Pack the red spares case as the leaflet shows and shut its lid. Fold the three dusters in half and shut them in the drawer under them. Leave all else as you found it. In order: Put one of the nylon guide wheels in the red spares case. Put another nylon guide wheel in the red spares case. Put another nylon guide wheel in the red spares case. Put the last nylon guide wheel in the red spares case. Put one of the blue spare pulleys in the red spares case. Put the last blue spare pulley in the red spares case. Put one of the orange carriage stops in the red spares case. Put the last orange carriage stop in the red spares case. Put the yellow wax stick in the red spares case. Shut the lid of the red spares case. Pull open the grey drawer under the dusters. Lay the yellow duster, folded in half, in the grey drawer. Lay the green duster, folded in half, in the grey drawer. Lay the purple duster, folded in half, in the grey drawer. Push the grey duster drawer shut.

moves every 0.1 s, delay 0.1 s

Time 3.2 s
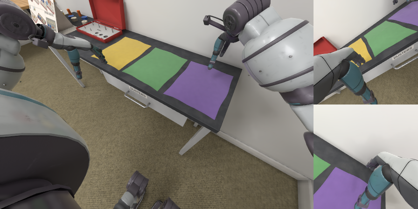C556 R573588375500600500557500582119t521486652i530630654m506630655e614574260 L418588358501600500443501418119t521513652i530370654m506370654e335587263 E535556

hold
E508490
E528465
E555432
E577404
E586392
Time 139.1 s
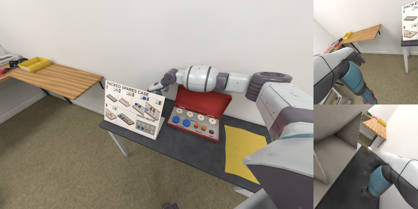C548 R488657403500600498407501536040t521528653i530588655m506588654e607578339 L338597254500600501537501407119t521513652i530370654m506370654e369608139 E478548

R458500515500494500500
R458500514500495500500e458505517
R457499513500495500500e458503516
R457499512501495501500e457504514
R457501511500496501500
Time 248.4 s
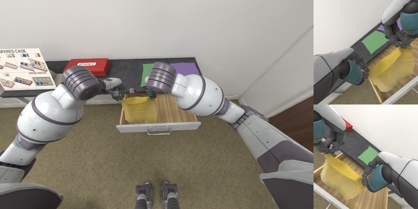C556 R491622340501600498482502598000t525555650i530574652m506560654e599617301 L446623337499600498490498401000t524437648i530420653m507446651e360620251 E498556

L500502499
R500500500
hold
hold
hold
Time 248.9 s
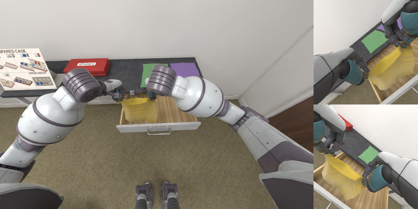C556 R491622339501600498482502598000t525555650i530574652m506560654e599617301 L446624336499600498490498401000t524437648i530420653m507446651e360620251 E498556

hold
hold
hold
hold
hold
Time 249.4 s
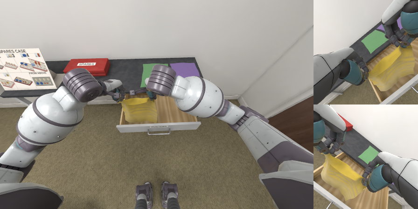C556 R491622339501600498482502598000t525555650i530574652m506560654e599617301 L446624336499600498490498401000t524437648i530420653m507446651e360620251 E498556

R500503500 L500502500
R500506501 L500505501
R500509501 L500509501
R500511502 L500511502
R500513505e505501496 L500513505
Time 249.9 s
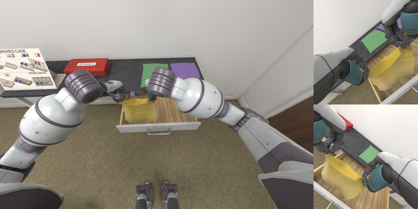C556 R491626340501600498482502598000t525555650i530574652m506560654e600619299 L446627337499600498490498401000t524437648i530420653m507446651e360621249 E498556

R500514508e505500497 L500513507
R500513511 L500513510
R500512512 L499512513
R499511513 L499511514
R499511513 L499511514
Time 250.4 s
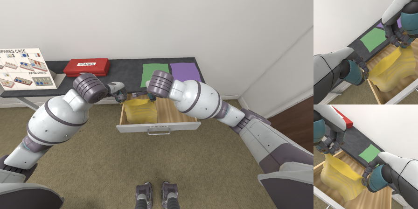C556 R490633345501600498482502598000t525555650i530574652m506560654e601619298 L446634342499600498490498401000t524437648i530420653m507446650e362622249 E498556

R500511514 L500511513
R500511514 L500511513
R500512513 L500512513
R499513512 L499512512
R500513512 L500512512
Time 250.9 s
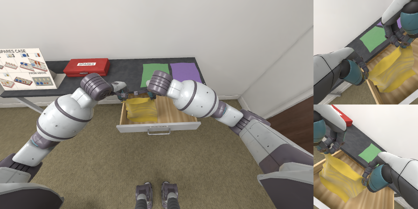C556 R490639353501600498482502598000t525555650i530574652m506560654e601620297 L445640349499600498490498401000t524437648i530420653m507446650e364624250 E498556

R500512512 L500512512
R500512512 L500512512
R499513512e501499500 L500512512
R499513512 L499513512
R500512512 L499513512
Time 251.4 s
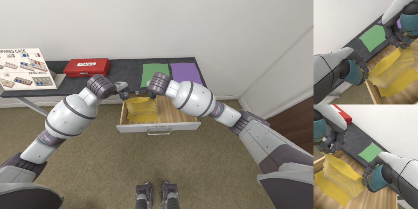C556 R490646359501600498482502598000t525555650i530574652m506560654e600620297 L445647356499600498490498401000t524437648i530420653m507446650e367626252 E498556

R500513511 L499513512
R500513512 L500512512
R500512512 L500512512
R500512512 L500513512
R499512512 L500512512
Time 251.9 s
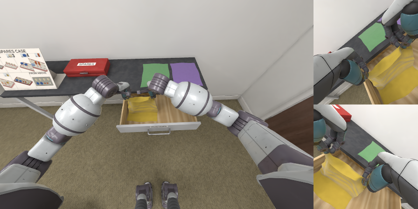C556 R490653366501600498482502598000t525555650i530574652m506560654e599621297 L445654363499600498490498401000t524437648i530420653m507446650e370628253 E498556

R499513513 L499513512
R499513512 L500513512
R499513512 L500513512
R500512512 L499512512
R500512512 L499512512
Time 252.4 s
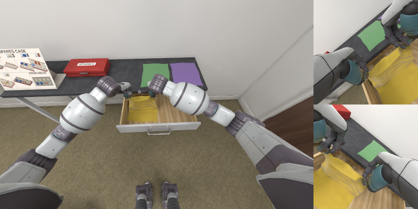C556 R489660372501600498482502598000t525555650i530574652m506560654e597622297 L444661369499600498490498401000t524437648i530420653m507446650e373630256 E498556

R500513512e498499502 L500512512
R500513512 L500513512
R500512512 L500512512
R499513511 L499513512
R499511510 L500511511
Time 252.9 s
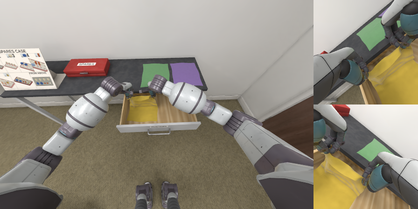C556 R489667379501600498482502598000t525555650i530574652m506560654e595623298 L444668376499600498490498401000t524437648i530420653m507446650e376632258 E498556

R500509509 L500509508
R500506507 L500507506
R500505505 L500505505
hold
hold
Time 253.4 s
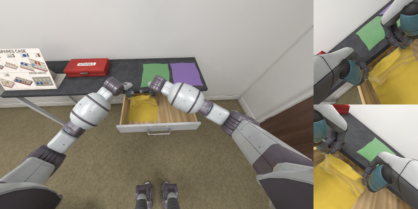C556 R489670382501600498482502598000t525555650i530574652m506560654e593623298 L444671379499600498490498401000t524437648i530420653m507446650e378632260 E498556

hold
hold
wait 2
L500501500
R500502499 L500502499
R500505498 L500504498
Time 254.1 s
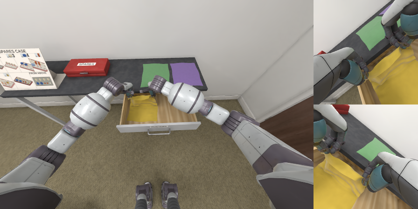C556 R489670382500600498482502598000t525555650i530574652m506560654e593623298 L444672379499600498490498401000t524437648i530420653m507446650e378632259 E498556

R501508496 L500507497
R501509495 L499509497
R501512493 L500510496e497500495
R501513492 L500511494
R501512490 L500511492
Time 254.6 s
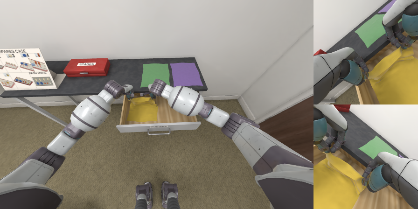C556 R489676379501600498482502598000t525555650i530574652m506560654e594626295 L444676377499600498490498401000t524437648i530420653m507446650e377633257 E498556

R500510488 L500510491
R500510487e505503494 L500508490
R501509486 L500508489
R501508486 L500508488
R501509486 L500508488
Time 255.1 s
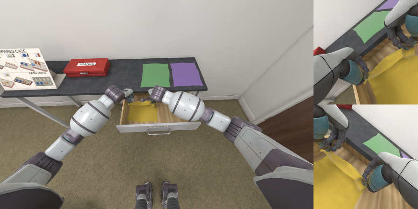C556 R490681372500600498482502598000t525555650i530574652m506560654e596628291 L444681371499600498490498401000t524437648i530420653m507446650e376634252 E498556

R501509486 L500507488
R501508486 L499506488
R501506486 L499506487
R501506485 L500505487
R500505484 L501504487
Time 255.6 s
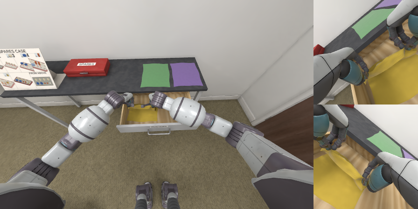C556 R490685364501600498482502598000t525555650i530574652m506560654e599631286 L444684364499600498490498401000t524437648i530420653m507446650e375635246 E498556

R500504484e505502494 L500503486
R501504484 L500503486
R501504483 L500503486
R501504483 L500503487
R501503485 L500503486
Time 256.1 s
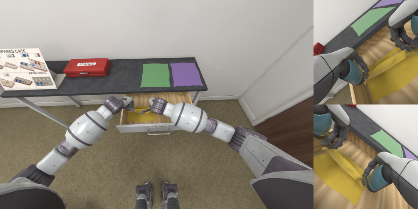C556 R491687356500600498482502598000t525555650i530574652m506560654e601632282 L444686357499600499490498401000t524437648i530420653m507446650e372635240 E498556

R501504485 L500504486
R501505484 L500503487
R500503486 L500502488
R500502488e504500497 L500502489
R500502491 L500502492
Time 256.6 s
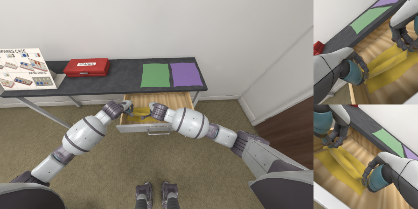C556 R491689348500600499482502598000t525555650i530574652m506560654e603634278 L444687350499600499490498401000t524437648i530420653m507446650e371635234 E498556

R500502494 L500502495
L500501498
R501501499
hold
R500500500
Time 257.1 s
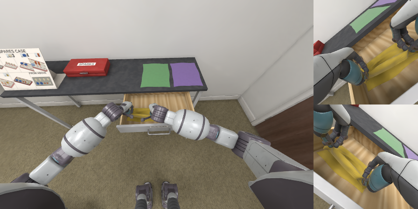C556 R491689346501600498482502598000t525555650i530574652m506560654e604634277 L444688349499600498490498401000t524437648i530420653m507446650e370635233 E498556

hold
R500498501 L500499501
R500497503 L500497502
R500495505 L500495504
R500493507 L500494506
R499490509 L500492507
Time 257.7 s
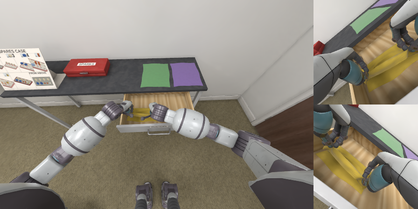C556 R491687348501600498482502598000t525555650i530574652m506560654e603633278 L444686350499600498490498401000t524437648i530420653m507446650e370635235 E498556

R499489510 L501490509e498496510
R499488511 L501488510
R500487512 L500488510
R499487512 L500489510
R499487512 L500488510
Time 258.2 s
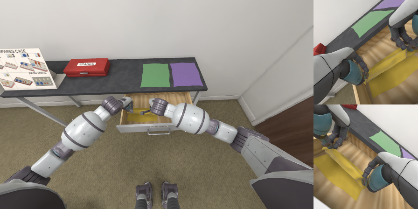C556 R491681354501600498482502598000t525555650i530574652m506560654e602631282 L444680356499600498490498401000t524437648i530420653m507446650e370633240 E498556

R499487512 L500489510
R500487512 L500489510
R500488512e499493511 L501489511
R500489513 L501490511
R500489514 L500490512
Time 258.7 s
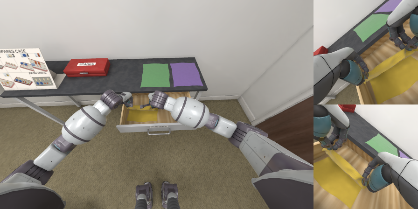C556 R491674361501600498482502598000t525555650i530574652m506560654e601628288 L444674361499600498490498401000t524437648i530420653m507446650e372633246 E498556

R499489514 L500491512
R499489514 L500491511
R500489513 L501490511
R500490513 L500490512
R500490514 L500490512
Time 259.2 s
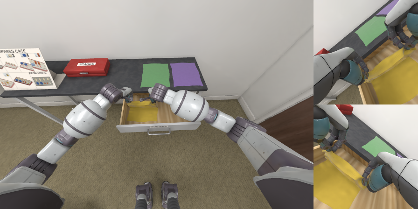C556 R490668368501600498482502598000t525555650i530574652m506560654e599626292 L445669367499600498490498401000t524437648i530420653m507446650e373632252 E498556

R500490514 L500492512
R499490513 L501495512
R499494513 L501499512
R500501514e497495507 L500504512
R501506515 L500507512
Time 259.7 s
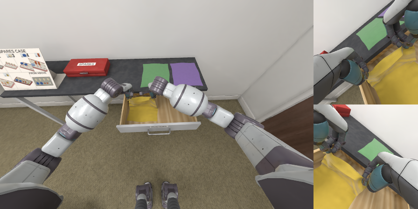C556 R490665375501600498482502598000t525555650i530574652m506560654e597623296 L445668374499600498490498401000t524437648i530420653m507446650e376632257 E498556

R500508515 L501508513
R500510513 L501509512
R500510513 L500510510
R500511511 L500511507
R499514507 L500513504
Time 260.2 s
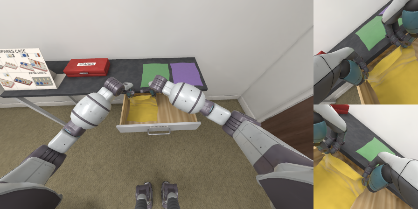C556 R490670383501600498482502598000t525555650i530574652m506560654e594623298 L445673380499600498490498401000t524437648i530420653m507446650e379633260 E498556

R500515503 L500513502
R500513501 L500512501
R500511501 L500509501
R500509501 L500507500
L500504500
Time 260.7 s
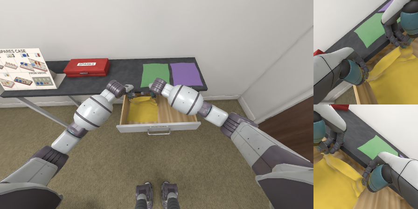C556 R490677384501600498482502598000t525555650i530574652m506560654e592625296 L445678380499600498490498401000t524437648i530420653m507446650e380634259 E498556

R500501500 L500502500
hold
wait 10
R500501499 L500501499
R500503497 L500503497
R501505494e503500498 L500504495
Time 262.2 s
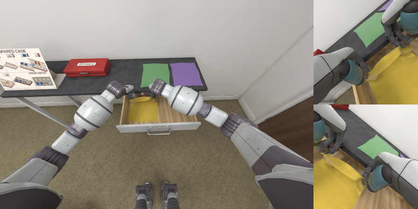C556 R490678383501600498482502598000t525555650i530574652m506560654e593626296 L445680380499600498490498401000t524437648i530420653m507446650e380634258 E498556

R501505493 L500505494
R501506491 L500506493
R500508489 L500507491
R501508489 L500506490
R501506488 L499505489
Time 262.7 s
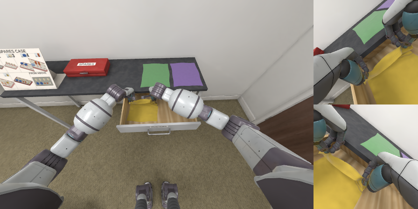C556 R490681378500600498482502598000t525555650i530574652m506560654e594627293 L445683376499600498490498401000t524437648i530420653m507446650e379635255 E498556

R500506487 L499505489e493499492
R499505488 L500506489
R500506488 L500505489
R501506488 L500505489
R501506487 L500505489
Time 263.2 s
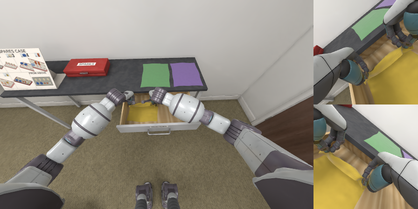C556 R491684372500600498482502598000t525555650i530574652m506560654e596630289 L444685370499600499490498401000t524437648i530420653m507446650e377635250 E498556

R500506488e504501495 L500506488
R500506488 L500505489
R500505488 L499505490
R501506487 L499506489
R501506488 L499505489
